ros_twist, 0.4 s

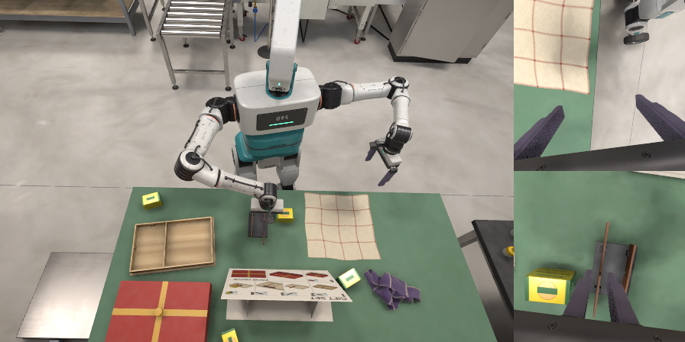R 413 -112 872, 0 0 -100, -24 -97 0, 26. L 321 420 973, 0 0 -100, -100 0 0, 128. Base. Camera 860 -267 2017, -52 13 -84, 21 98 2

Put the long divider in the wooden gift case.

right_twist: {linear: {x: 0.000, y: 0.000, z: -0.072}, angular: {x: 0.00, y: 0.00, z: 0.00}}
right_gripper: {position: 0.026}
left_twist: {linear: {x: 0.000, y: 0.000, z: 0.000}, angular: {x: 0.00, y: 0.00, z: 0.00}}
left_gripper: {position: 0.128}
cmd_vel: {linear: {x: 0.000, y: 0.000}, angular: {z: 0.000}}
